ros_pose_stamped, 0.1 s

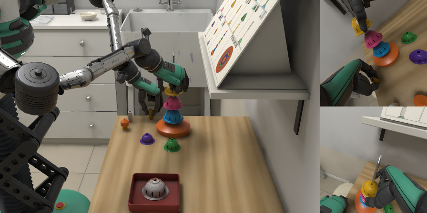R 588 3 163, 1 44 -90, 100 -1 0, 39, tips 15 10 125, 15 84 126, 6 43 73, -10 40 62, -21 39 57. L 504 85 31, 1 1 -100, -100 1 -1, 8, tips 15 -34 124, 24 -56 126, 6 -58 125, -10 -40 62, -21 -40 56. Base. Camera 590 -1102 653, -4 89 -45, 100 4 -1
right_pose: {position: {x: 0.5878, y: 0.0027, z: 0.1626}, orientation: {x: -0.692, y: -0.686, z: -0.160, w: 0.157}}
right_gripper: {position: 0.0392}
right_thumb: {thumb_x: 0.0151, thumb_y: 0.0096, thumb_z: 0.1246}
right_index: {index_x: 0.0148, index_y: 0.0843, index_z: 0.1259}
right_middle: {middle_x: 0.0063, middle_y: 0.0432, middle_z: 0.0726}
right_ring: {ring_x: -0.0097, ring_y: 0.0402, ring_z: 0.0619}
right_little: {little_x: -0.0214, little_y: 0.0390, little_z: 0.0570}
left_pose: {position: {x: 0.5041, y: 0.0847, z: 0.0314}, orientation: {x: -0.704, y: 0.710, z: -0.001, w: 0.007}}
left_gripper: {position: 0.0076}
left_thumb: {thumb_x: 0.0148, thumb_y: -0.0344, thumb_z: 0.1242}
left_index: {index_x: 0.0239, index_y: -0.0560, index_z: 0.1256}
left_middle: {middle_x: 0.0056, middle_y: -0.0579, middle_z: 0.1252}
left_ring: {ring_x: -0.0096, ring_y: -0.0401, ring_z: 0.0620}
left_little: {little_x: -0.0209, little_y: -0.0399, little_z: 0.0559}
base: {forward: 0.0000, left: 0.0000, turn_left: 0.000}

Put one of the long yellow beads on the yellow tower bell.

right_pose: {position: {x: 0.5875, y: -0.0192, z: 0.1673}, orientation: {x: -0.692, y: -0.686, z: -0.160, w: 0.157}}
right_thumb: {thumb_x: 0.0152, thumb_y: 0.0091, thumb_z: 0.1246}
right_index: {index_x: 0.0148, index_y: 0.0842, index_z: 0.1259}
right_middle: {middle_x: 0.0063, middle_y: 0.0435, middle_z: 0.0738}
right_ring: {ring_x: -0.0098, ring_y: 0.0402, ring_z: 0.0633}
right_little: {little_x: -0.0214, little_y: 0.0395, little_z: 0.0593}
left_pose: {position: {x: 0.5036, y: 0.0840, z: 0.0355}, orientation: {x: -0.704, y: 0.710, z: -0.001, w: 0.007}}
left_gripper: {position: 0.0000}
left_thumb: {thumb_x: 0.0159, thumb_y: -0.0450, thumb_z: 0.1210}
left_index: {index_x: 0.0225, index_y: -0.0499, index_z: 0.1234}
left_middle: {middle_x: 0.0055, middle_y: -0.0530, middle_z: 0.1231}
left_ring: {ring_x: -0.0096, ring_y: -0.0401, ring_z: 0.0593}
left_little: {little_x: -0.0209, little_y: -0.0398, little_z: 0.0539}
base: {forward: 0.0000, left: 0.0001, turn_left: 0.000}
